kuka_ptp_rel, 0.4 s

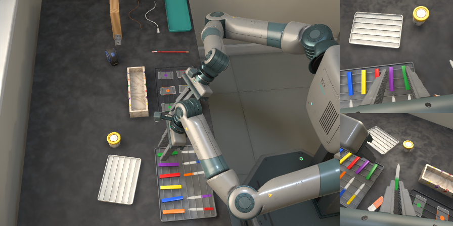R joints 62 46 -55 132 -130 92 56, 610 -191 125, 60 16 -78, 26 -97 0, 9. L joints 75 7 -70 89 55 -101 -112, 684 -48 81, 33 -1 -94, -7 -100 -1, 47. Torso joints 602. Camera 817 714 1437, -12 -56 -82, -98 19 1

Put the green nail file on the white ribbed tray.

R: PTP_REL {A1 1.32, A2 -9.65, A3 -3.86, A4 -12.50, A5 -6.53, A6 -3.57, A7 -2.09}
R: GRIP(0.4)
L: PTP_REL {A1 1.60, A2 12.04, A3 1.04, A4 10.76, A5 6.12, A6 1.64, A7 -5.82}
L: GRIP(65.9)
